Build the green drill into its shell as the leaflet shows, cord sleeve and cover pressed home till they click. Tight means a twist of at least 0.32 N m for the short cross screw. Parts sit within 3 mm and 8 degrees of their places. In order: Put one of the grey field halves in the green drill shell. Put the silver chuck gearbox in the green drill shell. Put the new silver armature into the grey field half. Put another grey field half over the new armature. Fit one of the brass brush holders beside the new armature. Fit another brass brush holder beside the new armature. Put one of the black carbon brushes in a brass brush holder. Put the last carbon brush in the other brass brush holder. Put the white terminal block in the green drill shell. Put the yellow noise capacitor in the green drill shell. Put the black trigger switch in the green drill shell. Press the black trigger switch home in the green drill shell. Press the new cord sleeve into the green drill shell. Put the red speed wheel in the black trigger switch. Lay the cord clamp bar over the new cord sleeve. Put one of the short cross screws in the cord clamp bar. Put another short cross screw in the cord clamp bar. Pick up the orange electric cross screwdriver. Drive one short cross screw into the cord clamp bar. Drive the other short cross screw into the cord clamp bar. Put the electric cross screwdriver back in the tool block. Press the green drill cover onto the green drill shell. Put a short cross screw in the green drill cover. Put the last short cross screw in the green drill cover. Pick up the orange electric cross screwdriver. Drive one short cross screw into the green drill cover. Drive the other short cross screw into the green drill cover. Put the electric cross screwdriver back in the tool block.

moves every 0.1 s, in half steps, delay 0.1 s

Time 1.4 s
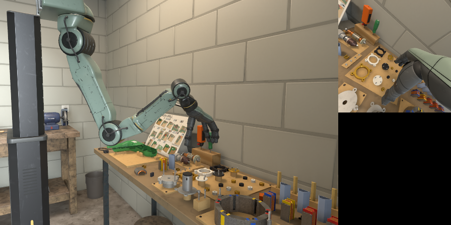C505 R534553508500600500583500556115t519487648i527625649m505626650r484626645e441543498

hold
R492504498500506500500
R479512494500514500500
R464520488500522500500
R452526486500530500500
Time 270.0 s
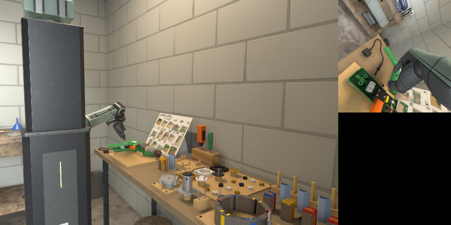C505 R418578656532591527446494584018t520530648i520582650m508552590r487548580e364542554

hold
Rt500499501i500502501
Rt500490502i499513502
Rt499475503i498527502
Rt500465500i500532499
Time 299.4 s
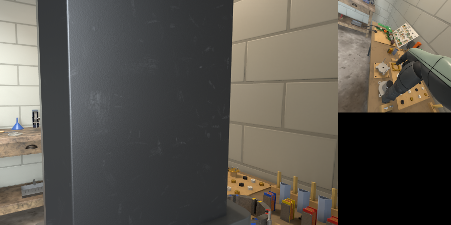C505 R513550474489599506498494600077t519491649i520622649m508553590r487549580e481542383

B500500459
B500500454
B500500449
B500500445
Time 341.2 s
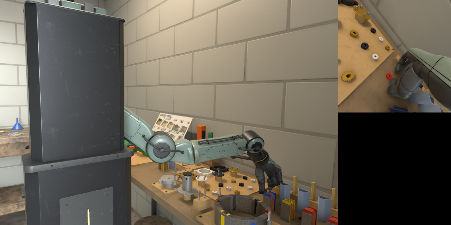C505 R603603484512599489572499569018t522531628i523582631m508553589r487549580e493547454

R500530500
R498522502
R498510500
hold
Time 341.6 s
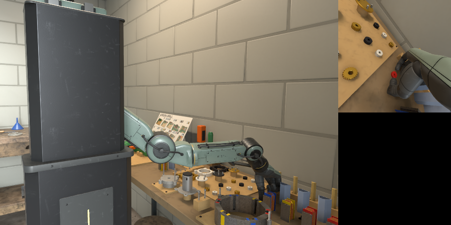C505 R604608484514598488572498569017t522531628i523582630m508553589r487549580e492547455

hold
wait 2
Rt500503500i500497501
Rt500505500i500496501
hold
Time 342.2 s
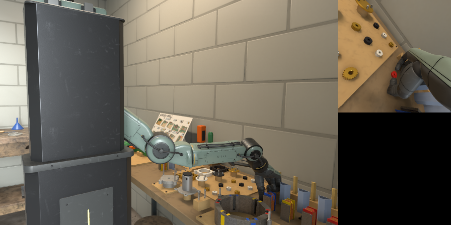C505 R604608484514598489572498569016t522532628i523581630m508553589r487549580e492548455

Ri500496500
Ri500496500
Rt500501500i500496501
Rt500502500i500496501
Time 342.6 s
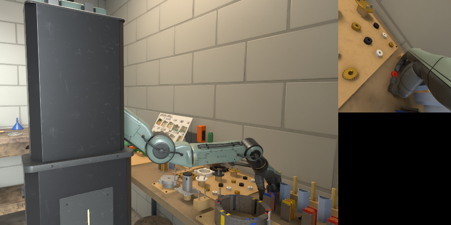C505 R604608484514598489572498569010t522536628i524577630m508553589r487549580e492548455

Rt500503500i500496501
Rt500503500i500496501
Rt501503498i501496498r500500499
Rt502513493i503487493m500500497r500500497
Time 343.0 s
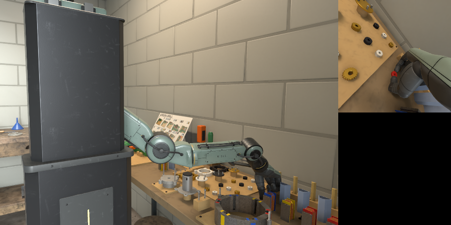C505 R604608485514598489572498569006t522538629i524574630m508553589r487549580e492548455

Rt503523487i504479487m500499496r500500496
Rt503525486i504477486
R498506500t504526485i504476486m500500496r500500497
Rt504527485m500500496r500500497
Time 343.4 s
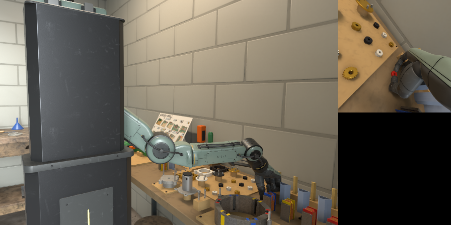C505 R604608484514598488572498569004t522539628i526572629m508552586r487549576e492548455

Rm500500496r500500497
Rm500500496r500501497
R493504505t505526484m500500496r500501497
R481496512
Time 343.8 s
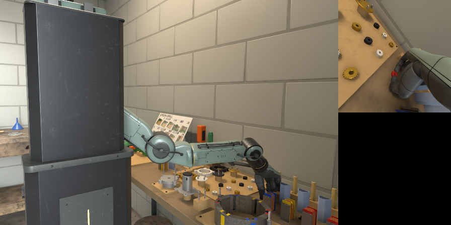C505 R603608484514598488572498569004t521539629i524573630m508552580r487549572e492548455

R464482525500496500500m500501497r500501497
R449466540500494500500
R436458550500492500500
R427456556500492502500t505527483m500501499r500501498
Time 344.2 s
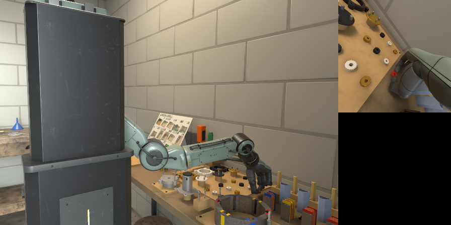C505 R595603491514598489570498572004t522539629i524572630m508553577r487550569e486554456

R422456559500492502500
R422458561500490502500
R419460563500490502500
R417464564500490502500
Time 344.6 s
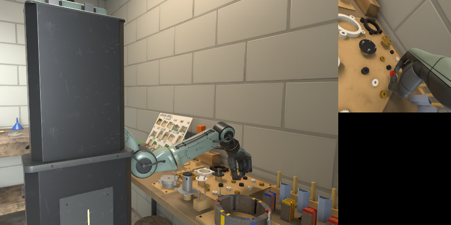C505 R578594504515598490565498576004t524540629i524572630m508554576r487551567e475563461

R417466566500490502500
R417468566502490502500
R417472564502490502500
R415476566500490502500
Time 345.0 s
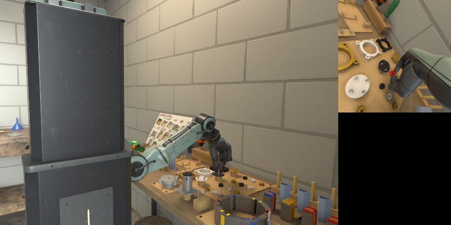C505 R559587519516598491559498581004t524540629i524572630m508554576r487551567e467568465

R414478568500490502500
R414482568500490502500
R417484566500490502500
R417488564500490502500
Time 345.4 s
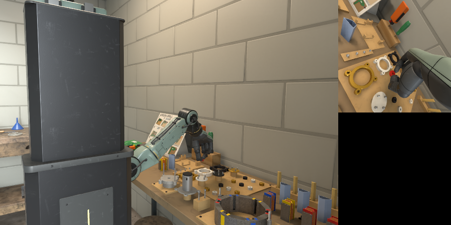C505 R541582534517598492553498585004t524540629i524572630m508554576r487551567e458571471

R425490558500490502500
R444494542
R468496526502496500500
R485500511
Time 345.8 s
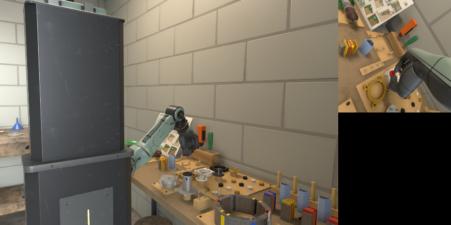C505 R526580545517598492548499588004t524540629i524572630m508554576r487551567e452572475

hold
R500500500500500502500
hold
hold
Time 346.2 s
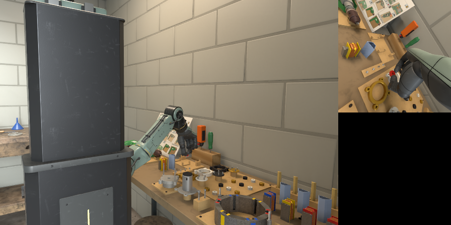C505 R525580545516598493547498588004t524540629i524572630m508554576r487551567e452573475

B502500500
B510500499
B524500498
B537500497
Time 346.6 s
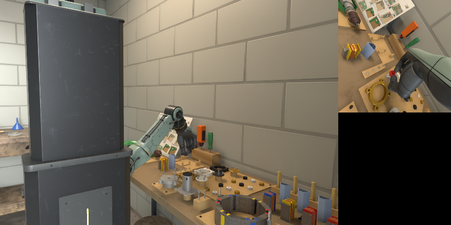C505 R524580547516598493547498588004t524540629i524572630m508554576r487551567e451573477

B545500496
B547500496
Rt502526483 B544500496
B537500496
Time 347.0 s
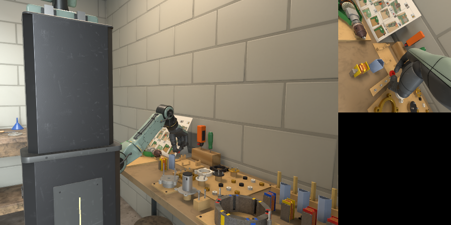C505 R513580564516598493548499588004t524540629i524572630m508554576r487551567e441573492

B525500497
hold
hold
hold
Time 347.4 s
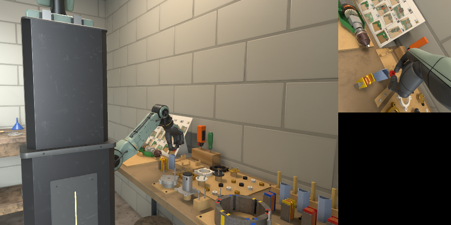C505 R509580570516598492549499587004t524540629i524572630m508554576r487551567e435573501

hold
hold
hold
hold
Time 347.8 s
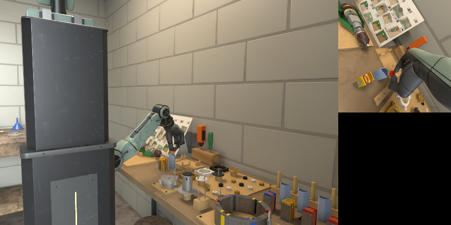C505 R510580570516598493549499587004t524540629i524572630m508554576r487551567e435573501

hold
hold
hold
R487500514500498500500
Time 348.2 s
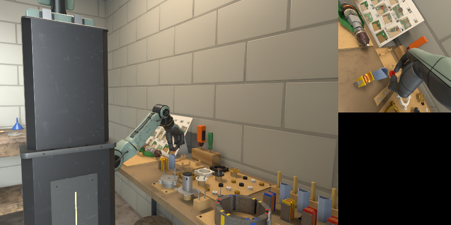C505 R510580569516598493549499587004t524540629i524572630m508554576r487551567e435573501

R474502527
R455502548500496500500
R439504565500492500500
R431504576500490500500
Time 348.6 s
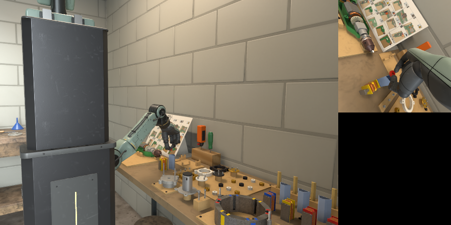C505 R502581577516598493546499589004t524540629i524572630m508554576r487551567e433573503

R428504579500492500500
R428504579500492500500
R426504579502490500500
R426504579502490500500
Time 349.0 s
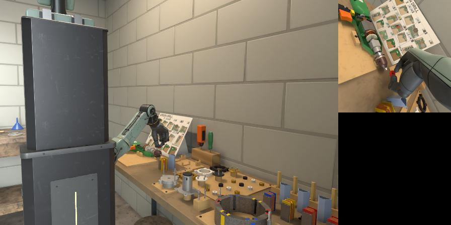C505 R487582595517598494540499592004t524540629i524572630m508554576r487551567e427572510

R427506577500490500500
R427506577502492500500
R428504579502492500500
R428502579502490500500
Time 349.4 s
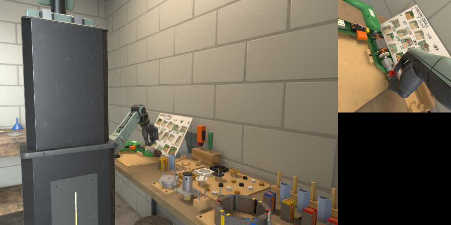C505 R470583612517598495534499594004t524540629i524572630m508554576r487551567e422570518

R427504577502490500500
R429504577502490500500
R428504579502492500500
R428504579500492498500
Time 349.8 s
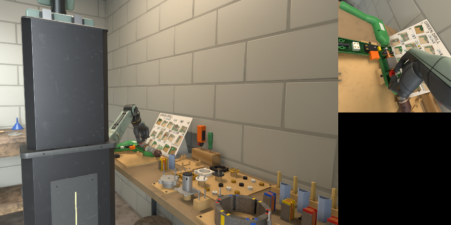C505 R454584630517598496527499596004t524540629i524572630m508554576r487551567e417565527

R429504577500490498500
R432504572502490500500
R442504563504492501500
R462510543
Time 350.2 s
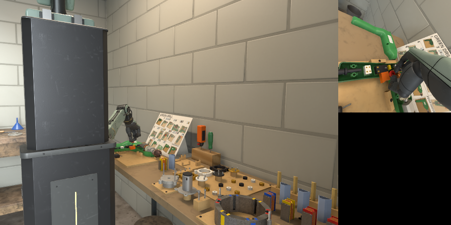C505 R439585647518598497520499598004t524540629i524572630m508554576r487551567e411558537

R481518521502498500500
R495512505t501526482i505476484
R500504500
hold
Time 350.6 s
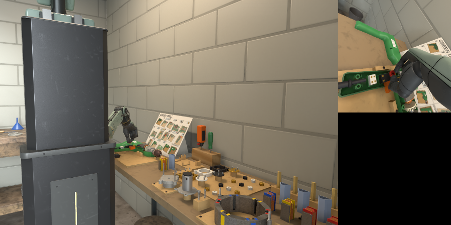C505 R435588651518598498519498598004t523540629i524572630m508554576r487551567e409556541

hold
hold
hold
Rt505525484i505475483
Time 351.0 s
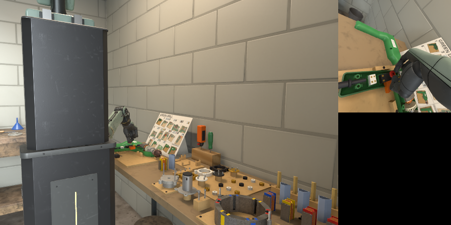C505 R435588651518598498519498598003t520541628i525572631m508554576r487551567e409556540

hold
hold
R500500498504500499500
R501502496511500496500
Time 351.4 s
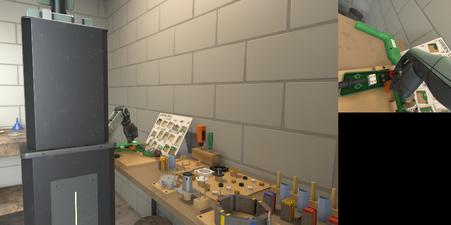C505 R435588651518598499519497598003t520541629i524572631m508554576r487551567e409556540

R504504493518500493500
R504504493522500492500
R504502493520500492500
R501502494513500495500
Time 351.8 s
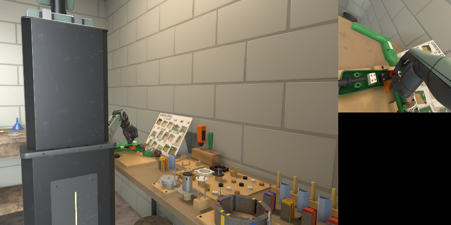C505 R436588650523597512518483597003t520541629i524572631m508554576r487551567e408562533

R500506498507500497500
R500508500
R500508500
R500506500
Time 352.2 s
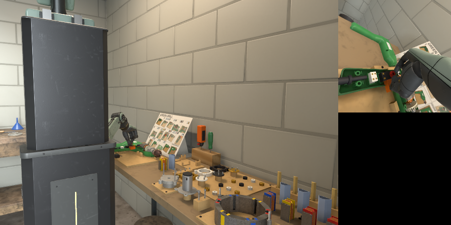C505 R436590650525595517518478596003t520541629i524572631m508554576r487551567e407566529

hold
R502502502
R501502504
R501502504
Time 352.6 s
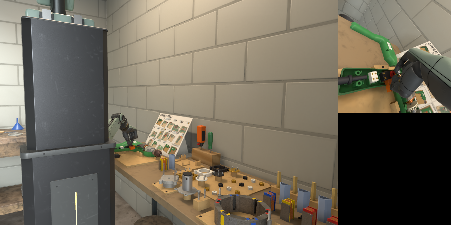C505 R436590650525595517518478596003t520541629i524572631m508554576r487551567e407565529

R501502504489500502500
R501502504481500504500
R501500506476500505500
R501502504476500505500t507525484
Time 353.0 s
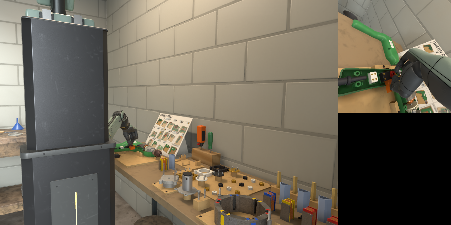C505 R436591651523597507518488598003t520541629i524572631m508554576r487551567e408562534

hold
R498500498496500501500
hold
hold
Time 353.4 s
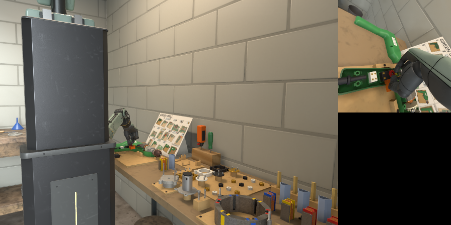C505 R436591651521598499519497598003t524541629i524572631m508554576r487551567e409557539

hold
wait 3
R498500500
hold
hold
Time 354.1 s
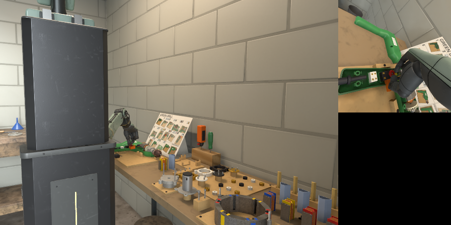C505 R436591651521598499519497598003t524541629i524572631m508554576r487551567e409557539

Rt501514493i503487493
Rt500499500i500499500
Ri500501500
hold
Rt500499500i499502500
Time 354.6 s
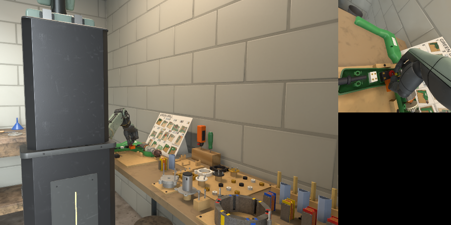C505 R436591651521598499519497598004t523540629i524572631m508554576r487551567e409557539

Rt500497500i500503500m500499504r500499504
Rt499494500i499506500m500500507r500497507
Rt499492500i499507500m500500507r500498509
Rm500500507r500499507
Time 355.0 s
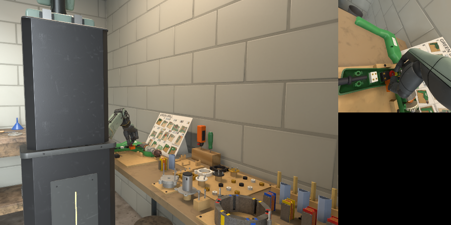C505 R436591651521598499519497598008t523537629i524576631m508553580r487550571e408557539

Rm500499506r500500505
Rm500499505
Rr500500502
hold
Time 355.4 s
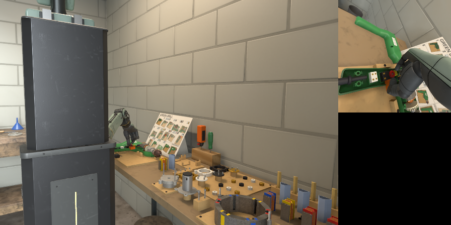C505 R436591651521598499519497598016t522531629i523581631m508552588r487549579e409557539

Rm500500501
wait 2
R500482500
R500462498502498498500t500499500i500502499
R508442493504486499500t500495500i500505499
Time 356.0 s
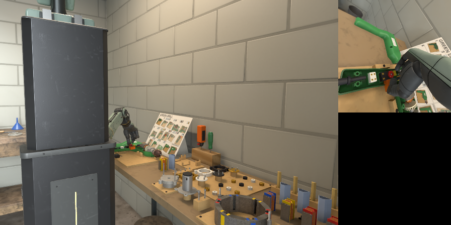C505 R436588651521598499518497598016t522531629i523581631m508552590r487549580e409557539

R515430487508474500500t499492501i499508500
R521424486510468500500t498490505i498510505
R522428482510466500500t497490511i497510511
R522428484512464500500t497490515i498510515
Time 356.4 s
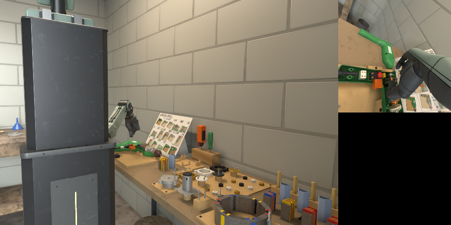C505 R439573649521597510499490600031t521522632i521591634m508552590r487549580e413557538

R522430484512464502500t499491514i499505513
R524428483509464504500t502491508i500508508
R524430485509466504500t502489504i500511504
R521442488509472504500t501489501i500513501
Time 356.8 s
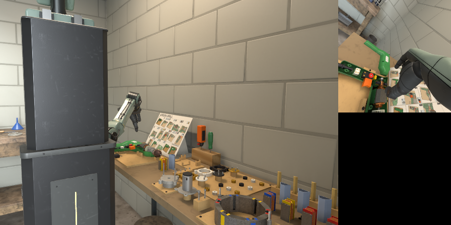C505 R443557645516596524472481594050t520509648i519603650m508552590r487549580e421555538

R516458491505478503500t500488500i500512500
R507478495502488502500t499488500i500510500
Rt499491500i500507500
hold
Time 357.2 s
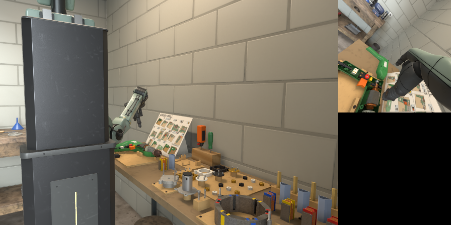C505 R446550644511595529460477589074t520493649i519619650m508552590r487549580e428552539

Ri500501500
hold
B497500500
B491500500
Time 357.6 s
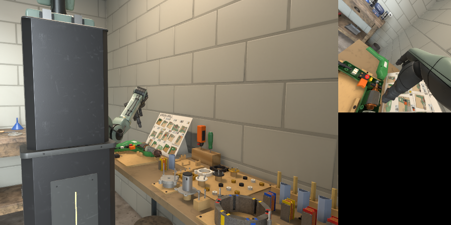C505 R446550644510595529460478589077t520491649i519621650m508552590r487549580e428551539

B485500500
B479500501
B473500501
B467500501
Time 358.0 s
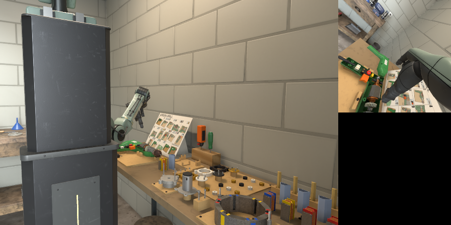C505 R450550638511595528461478589077t520491649i519621650m508552590r487549580e431551534

R500498498 B462500501
B457500501
B453500500
B449500500
